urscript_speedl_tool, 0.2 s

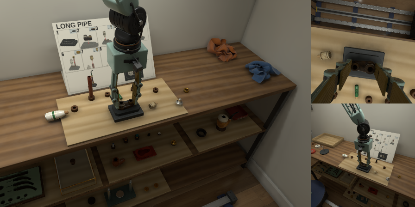R -57 653 728, -1 100 0, -90 0 -43, 62. Camera 732, 6 67 74, 100 -9 0

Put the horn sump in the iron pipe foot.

speedl(in_tool([0.001, -0.003, 0.019, 0.00, 0.00, 0.00]), a=5)
rq_move(179)
